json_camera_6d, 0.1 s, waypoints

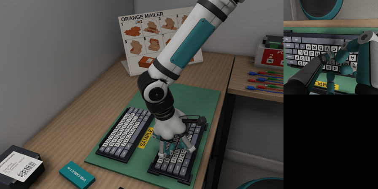R 122 161 793, 37 72 58, -90 44 4, 20, tips 0 0 146, 26 -8 108, 16 22 108, -16 21 108, -26 -8 109. Camera 625, -4 -83 -55
{"arm": {"position": [0.122, 0.161, 0.793], "rotation": [0.226, 0.534, -0.814, -0.899, 0.436, 0.036], "gripper": 0.020, "thumb": [0.000, 0.000, 0.146], "index": [0.026, -0.008, 0.108], "middle": [0.016, 0.022, 0.108], "ring": [-0.016, 0.021, 0.108], "little": [-0.026, -0.008, 0.109]}}

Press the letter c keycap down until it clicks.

{"arm": {"position": [0.132, 0.165, 0.783], "rotation": [0.238, 0.535, -0.811, -0.899, 0.437, 0.024], "gripper": 0.021, "thumb": [0.000, 0.000, 0.146], "index": [0.025, -0.009, 0.109], "middle": [0.016, 0.022, 0.108], "ring": [-0.016, 0.021, 0.108], "little": [-0.026, -0.008, 0.109]}}
